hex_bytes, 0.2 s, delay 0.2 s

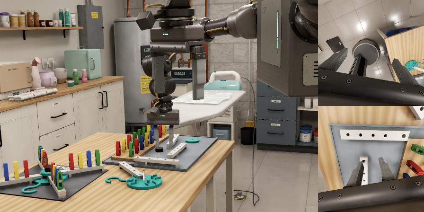R 5 399 1479, 0 100 0, -99 0 12, 38. L 32 114 812, 0 100 0, -58 0 81, 110. Base. Camera 469, -1 17 98, 100 3 0

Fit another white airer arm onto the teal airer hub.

6CA77A82280180391BA80800800800800800800000800800800
